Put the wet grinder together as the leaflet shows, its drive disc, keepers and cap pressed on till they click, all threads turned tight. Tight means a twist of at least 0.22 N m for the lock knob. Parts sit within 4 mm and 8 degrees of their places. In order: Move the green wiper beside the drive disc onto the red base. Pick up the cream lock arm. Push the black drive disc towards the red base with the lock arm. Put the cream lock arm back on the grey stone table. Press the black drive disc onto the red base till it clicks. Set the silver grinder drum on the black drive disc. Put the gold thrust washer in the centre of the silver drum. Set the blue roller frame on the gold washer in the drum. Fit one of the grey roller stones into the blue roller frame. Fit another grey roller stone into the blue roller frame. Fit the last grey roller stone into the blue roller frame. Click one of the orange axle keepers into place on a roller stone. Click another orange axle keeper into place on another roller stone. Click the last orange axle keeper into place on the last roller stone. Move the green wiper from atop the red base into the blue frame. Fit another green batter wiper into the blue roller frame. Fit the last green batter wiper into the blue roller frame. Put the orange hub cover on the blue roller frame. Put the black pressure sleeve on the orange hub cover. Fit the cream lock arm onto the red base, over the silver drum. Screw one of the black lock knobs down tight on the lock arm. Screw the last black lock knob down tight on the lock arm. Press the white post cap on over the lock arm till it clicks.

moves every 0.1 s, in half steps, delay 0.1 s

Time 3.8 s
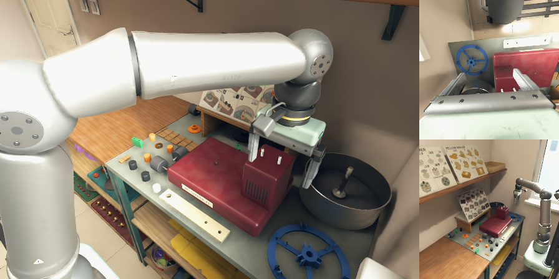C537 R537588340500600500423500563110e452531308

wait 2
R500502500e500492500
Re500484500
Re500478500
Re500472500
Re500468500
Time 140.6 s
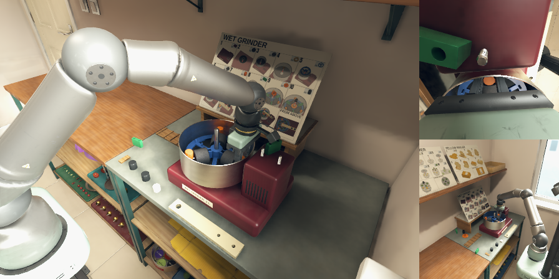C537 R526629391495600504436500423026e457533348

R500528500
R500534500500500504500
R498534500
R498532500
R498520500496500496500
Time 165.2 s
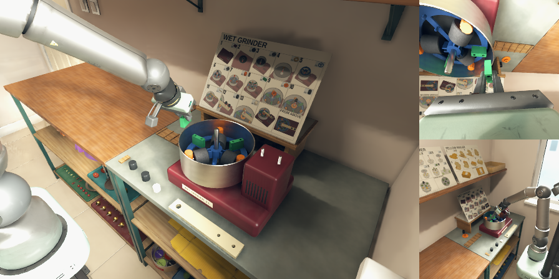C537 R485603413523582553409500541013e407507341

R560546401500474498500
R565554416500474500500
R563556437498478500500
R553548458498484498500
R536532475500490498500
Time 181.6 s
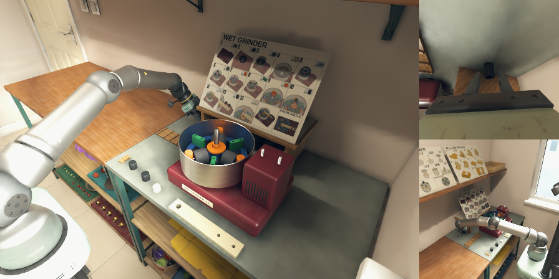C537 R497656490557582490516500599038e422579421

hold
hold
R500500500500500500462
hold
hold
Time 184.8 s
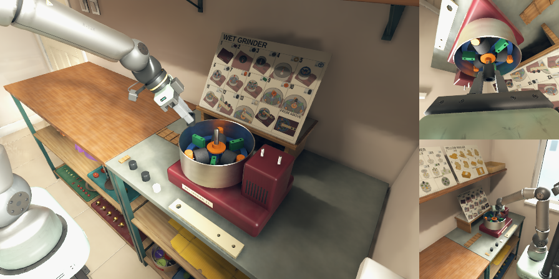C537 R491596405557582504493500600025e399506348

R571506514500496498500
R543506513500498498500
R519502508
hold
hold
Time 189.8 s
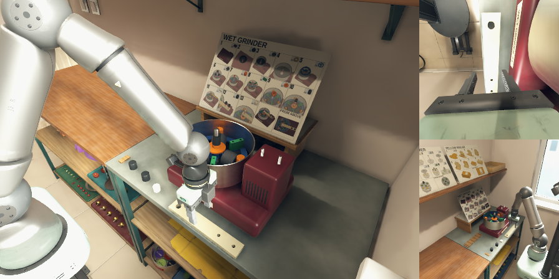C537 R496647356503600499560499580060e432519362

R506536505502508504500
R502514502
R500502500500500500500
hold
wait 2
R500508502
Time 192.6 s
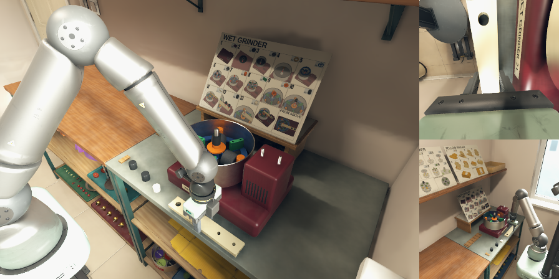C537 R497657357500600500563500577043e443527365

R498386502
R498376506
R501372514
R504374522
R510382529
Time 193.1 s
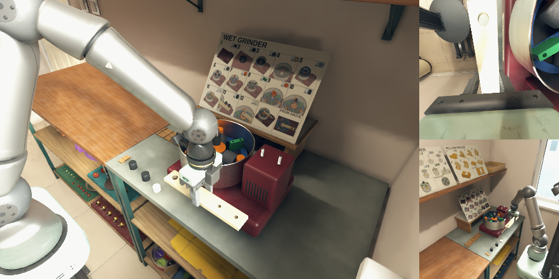C537 R497626359500600500563500577043e424514358

R523394538
R551420554
R574448564
R584478565
R577498556
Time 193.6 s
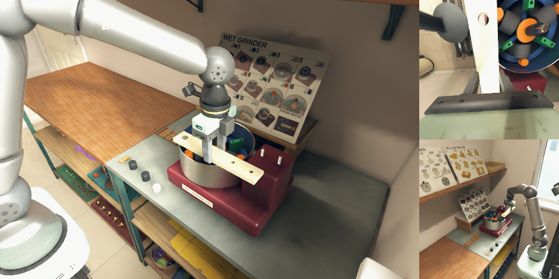C537 R507601371500600500563500577043e422514360

R558506541
R538506525
R519504512
hold
hold
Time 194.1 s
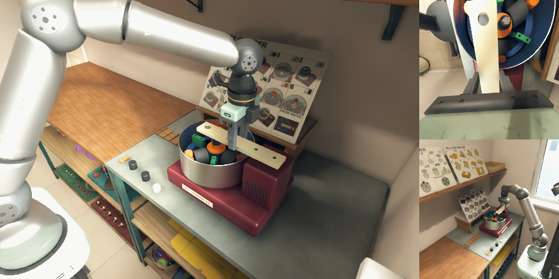C537 R521602381500600500563500577043e434523368

hold
hold
R511502515
R525504530
R529506536
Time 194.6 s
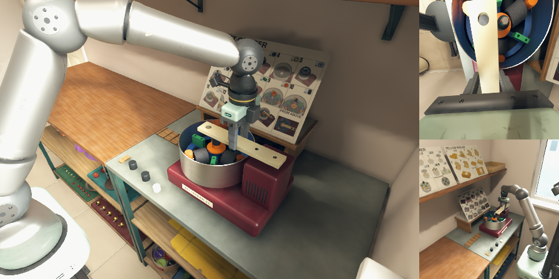C537 R522602382500600500563500577043e435523369

R527506530
R516506519500500498500
R507508509
R502510504
R500516500
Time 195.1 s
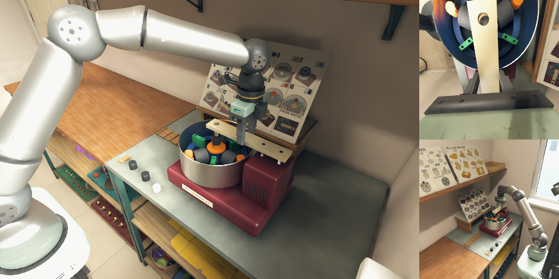C537 R528604389501600499563500577043e440528372

R500522500
R500524500
R500524500
R500520500
R500510500
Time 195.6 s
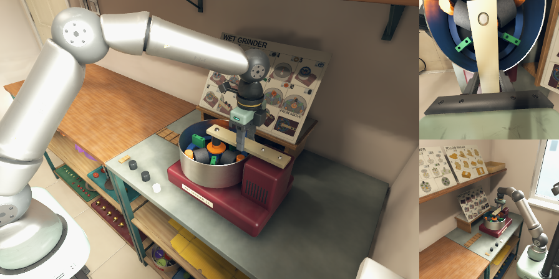C537 R528609389500600500563500577043e441530373

hold
R500500498
hold
R500502500500500500511
hold
R500498500
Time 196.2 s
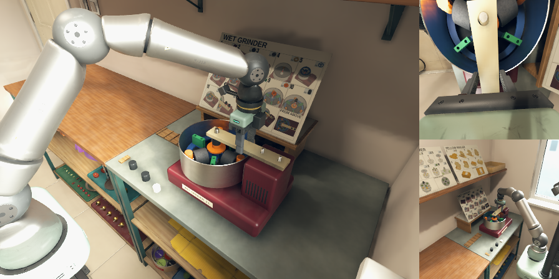C537 R528611389501600499563500577054e441530374

R500484500
R496470500
R480470500500494500500
R462476501500486500500
R434484503500478500500
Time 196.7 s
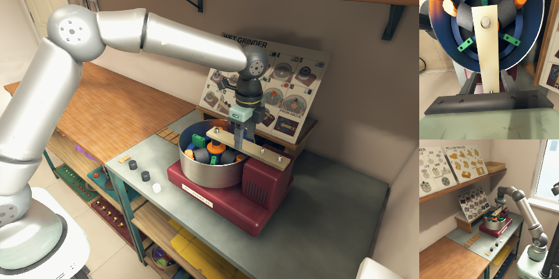C537 R526606389501600499562500578054e439528372

R410488503500472500497
R392488503500464502500
R384490504500462502500
R382502508500460502500
R383512512498458502500
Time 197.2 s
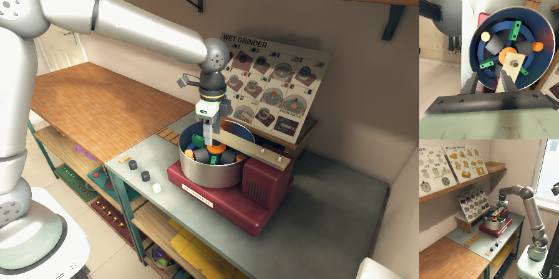C537 R501603390501600500537499593051e419514363

R389530515498458500500
R393546519500456500497
R404562524500454502500
R414576527498454502500
R424586530498456500500
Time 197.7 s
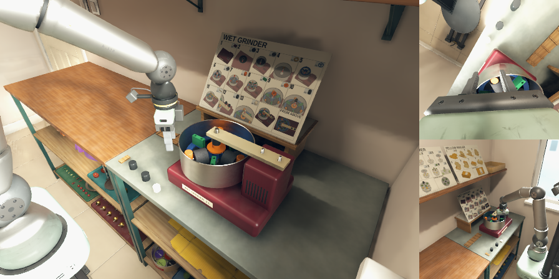C537 R471613394501600500495500600048e405508352

R430590530500460500500
R436594529500460502500
R438594531500462502497
R446584529502466500500
R454570522502472500500e510522553
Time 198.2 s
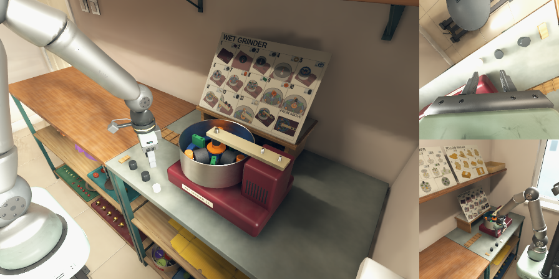C537 R451639403500600499457501590045e408511363

R467550515500480500500
R481532512500486500500
R490516505
hold
hold
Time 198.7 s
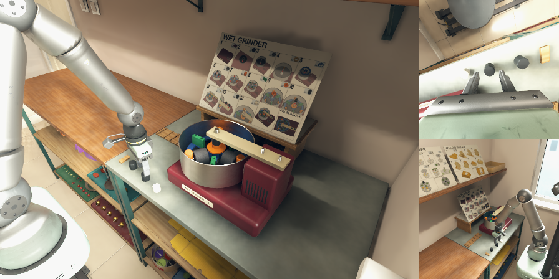C537 R444651407500600500441501581045e410515373

hold
hold
R500508500
R502520502
R502530502
R502534500
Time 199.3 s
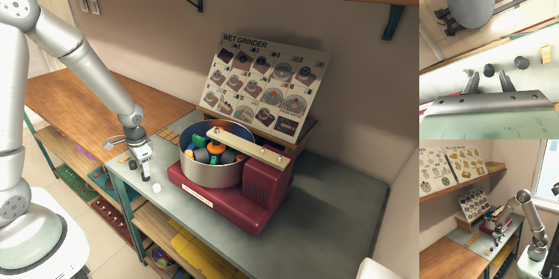C537 R444653407500600500442500581045e411516375

R500530500
R500522500
hold
R500502500
hold
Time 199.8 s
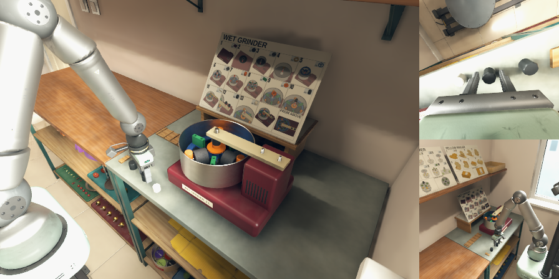C537 R444660407500600500442500581045e415520379

R500500500500500500460
R500500500500500500460
R500500500500500500463
hold
hold
hold
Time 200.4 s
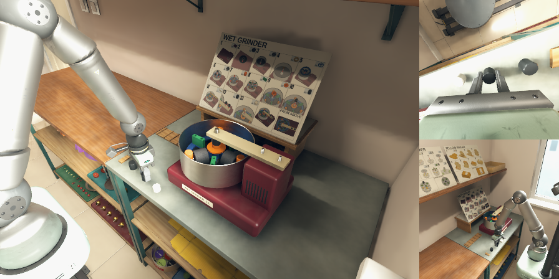C537 R444660407500600500442500581028e415520379

R500484500500498500500
R500464500500492500500
R500438500500476500500
R500416500500460500500
R506400498500448500500
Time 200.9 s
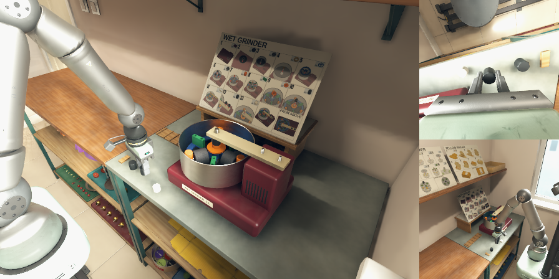C537 R444650407500600500431500573028e411516373

R516392495500442500500
R539398489498440500500
R561412483498438500500
R581422479498438502500
R590426475498438500500
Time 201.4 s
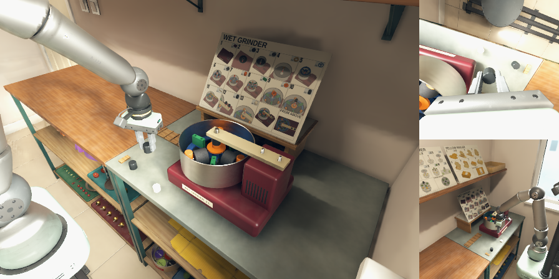C537 R454623404500600500403500524028e405508353

R594430472500438500500
R596434472500438500500
R600440472500438500500
R602448472500438498500
R604460471500438498500
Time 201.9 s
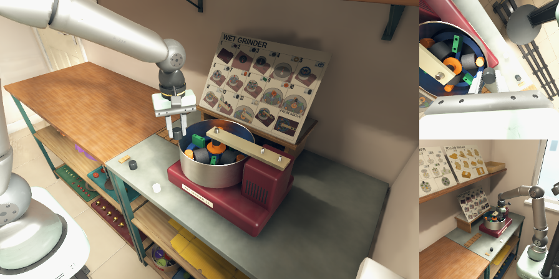C537 R481604396499600500406500465028e410508351

R606472469500438500500
R608482469500438500500
R608488469500438498500
R610498469500438498500
R612504469500438498500
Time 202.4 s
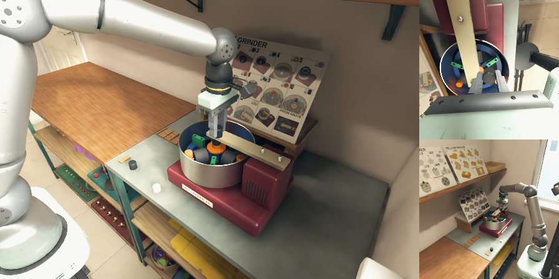C537 R511598388500600500442500419028e427515355

R600508472500444500500
R584510475500454500500
R561508483502468498500
R539504489502480498500
R518500495500490498500
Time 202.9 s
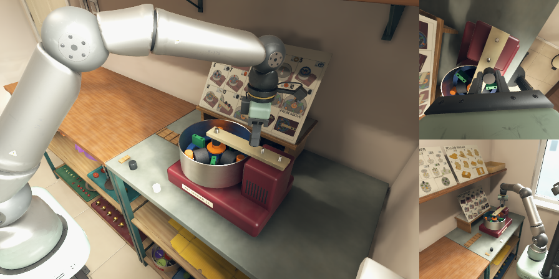C537 R534600381500600500481500402028e447526355

hold
R498500500500500500500
hold
R500500500
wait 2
R514506497
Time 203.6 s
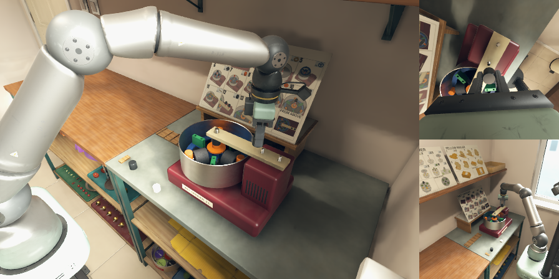C537 R535600381500600500484500401028e449528355

R526510496
R522512496
R510510499
R504512500
R502516500e501504508
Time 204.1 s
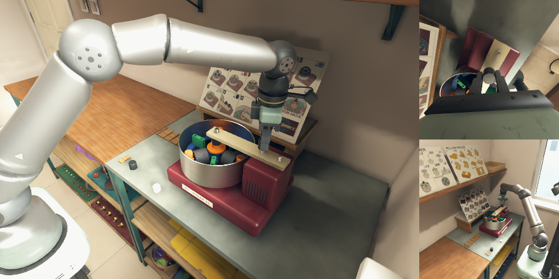C537 R539602380500600500484500401028e453531355

R500516500
R500516502500508500500
R500510500500548500500
R500506500500592500500
R500506500500610500500
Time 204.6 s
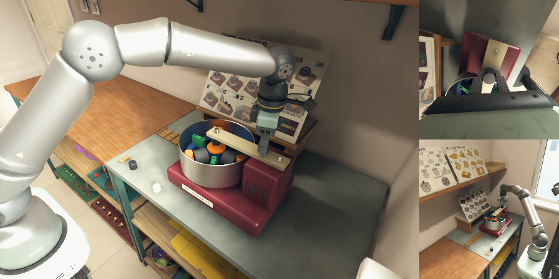C537 R539605380500600500460500409028e453532357

R500506500500614500500
R500506500500614500500
R500506500500614500500
R500506500500614500500e494506529
R500506500500616500500
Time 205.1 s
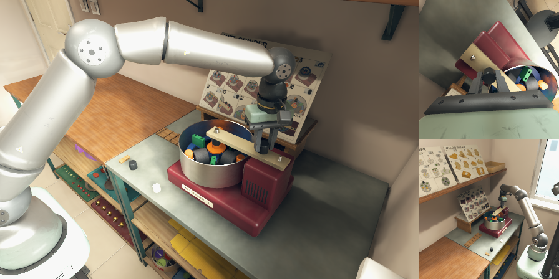C537 R539605380500600500400500493028e451532362

R500506500500616500500
R502506500500616500500
R502506500500614500500
R502506500500614498500e494512529
R502506500500616498500
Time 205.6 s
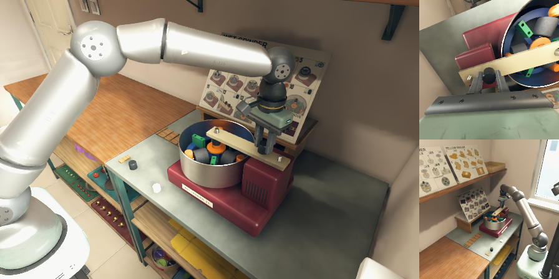C537 R539605380500600500447500585028e450534369

R502506500500616500500
R502506500500614500500
R502506500500614498500
R502506500500616500500e496518530
R502506500500616500500
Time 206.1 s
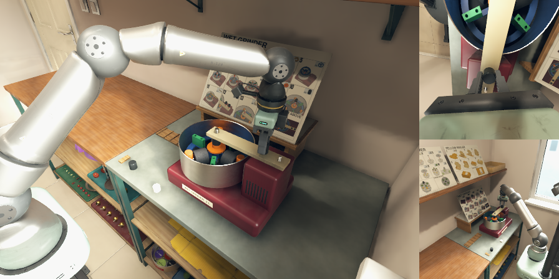C537 R539605380500600500551500586028e449538376

R502506500500614500500
R500506500500614500500
R500506500500616500500
R500506500500616500500
R500506500500614500500e502524526
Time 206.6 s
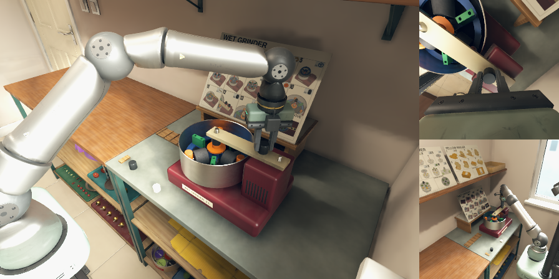C537 R539605380500600500600500494028e449542382

R500506500500614500500
R500506500500616500500
R500506500500608500500
R500506500500566500500
R500506500500522500500
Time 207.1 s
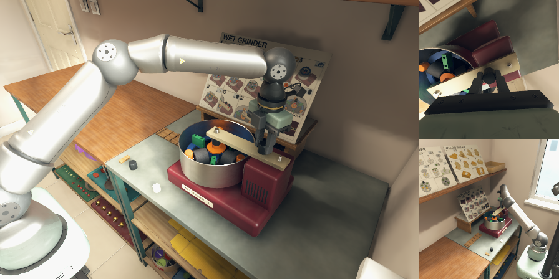C537 R539606380500600500548500412028e449547387

hold
R500506500500502500500
hold
hold
R500500500
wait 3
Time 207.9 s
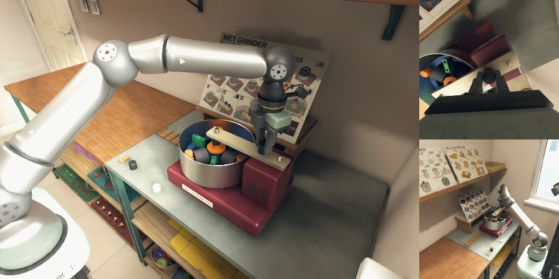C537 R539606380500600500543500410028e449548388

R500500500500500500510
hold
R500500500500496500500
R500502500500460500500
R500504500500414500500
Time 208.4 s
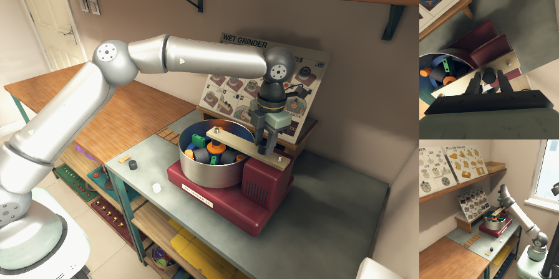C537 R539606380500600500549500413038e449548388

R500504500500390500500
R500502500500384500500
R500500498500386500500e501486484
R500500500500384500500
R500500500498384500500
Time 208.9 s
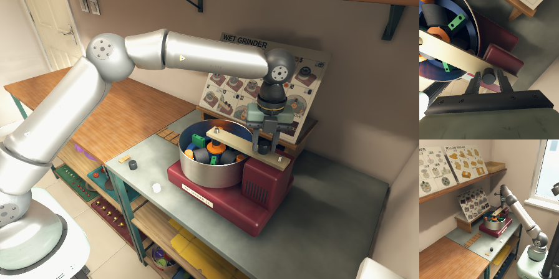C537 R539606380500600500600500498038e449543383

R500498498500384500500
R500500500500384500500
R500500500500384500500
R500500502500384500500
R500500500500386500500e503490482
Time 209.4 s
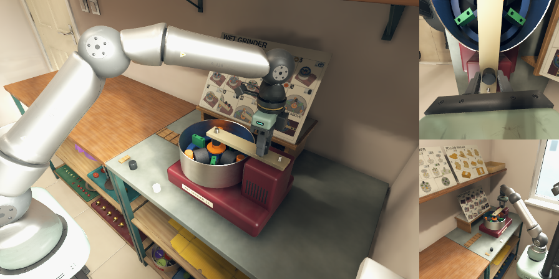C537 R539606380500600500545500589038e449538376

R500500500500386500500
R500500502500384500500
R500498498500384500500
R500500500500384500500
R500500500500384500500
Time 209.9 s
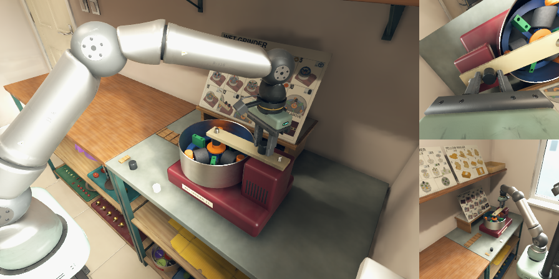C537 R539606380500600500440500580038e450535369

R500500500500386500500
R500500500500386500500e505494482
R500500500500384500500
R500500500500384500500
R500500500500388500500
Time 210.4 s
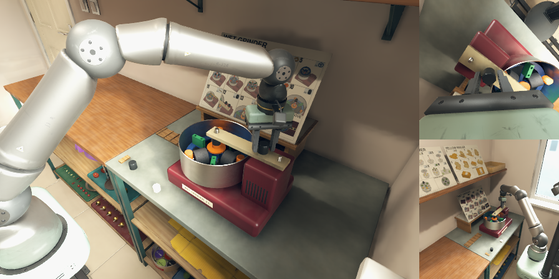C537 R539606380500600500402500481038e451533363

R500500500500420500500
R500500500500460498462
R500500500500486498500
R500500500
hold
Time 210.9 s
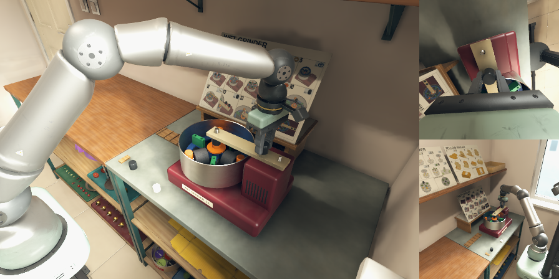C537 R539606380500600500423501436029e452532359

R500500500500504500500
R500500500500540500500
R500500500500586500500
R500500500500610500500e494506527
R500500500500616500500
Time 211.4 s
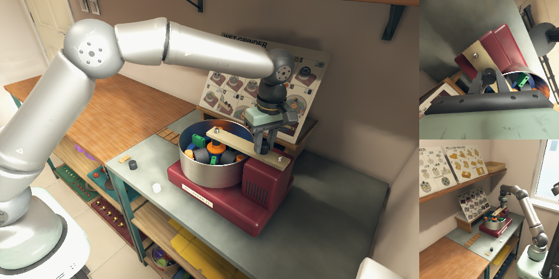C537 R539606380501600500403501474029e452532361

R500500500500616500500
R500500500500616500500
R500500500500616500500
R500500500500616500500e494510529
R500500500500616500500
